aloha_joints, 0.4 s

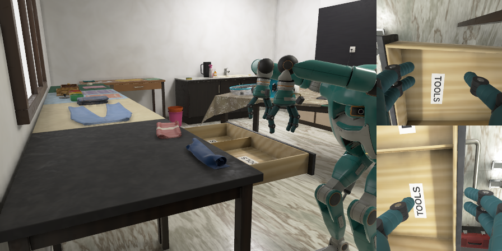R joints 126 66 -78 99 98 -90 -119, 556 -158 909, 12 -1 -99, -99 0 -12, 72, tips 0 -45 146, 12 44 147, -12 44 147. L joints 124 42 -68 58 -90 100 44, 654 109 918, 5 0 -100, 100 1 5, 71, tips 0 45 145, 12 -43 146, -12 -43 146. Torso joints 336. Base. Camera 1389 912 1188, -39 -89 -24, -91 40 -2
[2.163, 0.742, -1.195, 1.011, -1.563, 1.745, 0.766, 0.56, 0.000, 0.045, 0.145, 0.012, -0.043, 0.146, -0.012, -0.043, 0.146, 2.203, 1.150, -1.370, 1.725, 1.715, -1.563, -2.069, 0.57, 0.000, -0.045, 0.146, 0.012, 0.044, 0.147, -0.012, 0.044, 0.147, 0.336, 0.000, 0.000, 0.000]

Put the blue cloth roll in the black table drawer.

[2.163, 0.742, -1.195, 1.012, -1.562, 1.744, 0.766, 0.57, 0.000, 0.046, 0.145, 0.012, -0.044, 0.146, -0.012, -0.044, 0.146, 2.226, 0.856, -1.367, 1.188, 1.710, -1.646, -2.312, 0.57, 0.000, -0.045, 0.146, 0.012, 0.044, 0.147, -0.012, 0.044, 0.147, 0.336, 0.000, 0.000, 0.000]
